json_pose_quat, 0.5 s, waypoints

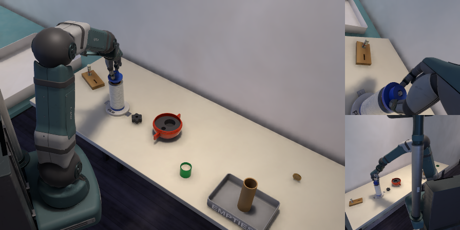R 359 426 185, 0 0 -100, 60 80 -1, 16, tips 16 25 124, 15 68 125, 7 45 63. Base. Camera 29 -733 1050, 34 66 -67, 91 -42 4
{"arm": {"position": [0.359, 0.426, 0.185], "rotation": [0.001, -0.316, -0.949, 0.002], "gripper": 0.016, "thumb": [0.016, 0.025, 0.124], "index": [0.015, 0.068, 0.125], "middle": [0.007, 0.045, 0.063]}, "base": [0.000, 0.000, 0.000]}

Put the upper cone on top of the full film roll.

{"arm": {"position": [0.360, 0.427, 0.167], "gripper": 0.001, "thumb": [0.016, 0.041, 0.120], "index": [0.017, 0.053, 0.120]}}
